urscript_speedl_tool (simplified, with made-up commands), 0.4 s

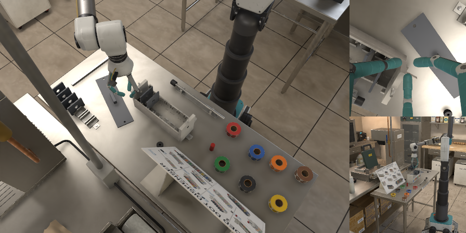R -169 862 576, 1 100 -1, -76 1 65, 22, tips 0 -18 199, 15 9 199, -15 8 199. Base. Camera 998, 1 88 48, 100 -1 0

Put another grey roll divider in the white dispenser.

speedl(in_tool([0.171, 0.192, -0.003, -0.02, 0.00, -0.02]), a=5)
rq_move(223)
set_thumb([0.000, 0.000, 0.000])
set_index([0.000, 0.000, 0.000])
set_middle([0.000, 0.000, 0.000])
set_base([0.000, 0.000, 0.000])
